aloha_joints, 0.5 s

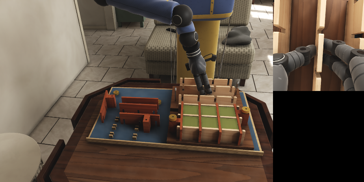R joints 87 32 -96 98 -63 0 156, 807 -23 829, 8 33 -94, 100 -3 7, 2, tips 0 -13 176, 15 12 177, -15 11 177. Torso joints 652. Camera 1769 -151 1493, -81 -16 -57, -14 99 -8
[1.520, 0.567, -1.682, 1.703, -1.101, 0.002, 2.716, 0.01, 0.000, -0.013, 0.176, 0.015, 0.012, 0.177, -0.015, 0.011, 0.177, 0.652]

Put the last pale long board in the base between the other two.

[1.522, 0.567, -1.679, 1.703, -1.105, 0.004, 2.717, 0.00, 0.000, 0.008, 0.166, 0.015, -0.005, 0.170, -0.015, -0.009, 0.168, 0.653]
